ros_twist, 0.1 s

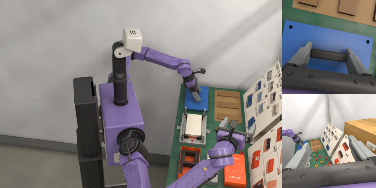R 449 -377 422, 64 76 -7, 76 -63 15, 94. L 547 332 35, 45 -16 -88, -32 -95 1, 82. Base. Camera -98 -1337 1325, 14 79 -59, 98 -18 0

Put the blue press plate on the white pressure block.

right_twist: {linear: {x: 0.000, y: 0.000, z: 0.000}, angular: {x: 0.00, y: 0.00, z: 0.00}}
right_gripper: {position: 0.094}
left_twist: {linear: {x: -0.001, y: -0.005, z: 0.001}, angular: {x: 0.04, y: 0.00, z: -0.02}}
left_gripper: {position: 0.069}
cmd_vel: {linear: {x: 0.000, y: 0.000}, angular: {z: 0.00}}
